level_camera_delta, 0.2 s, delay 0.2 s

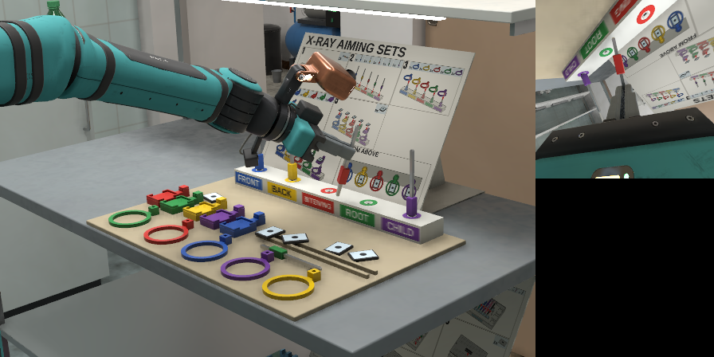R 109 412 1413, 81 49 33, -24 -24 94, 4. Camera 545, -1 31 95, 100 4 0

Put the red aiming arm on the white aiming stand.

R476498546491465477496
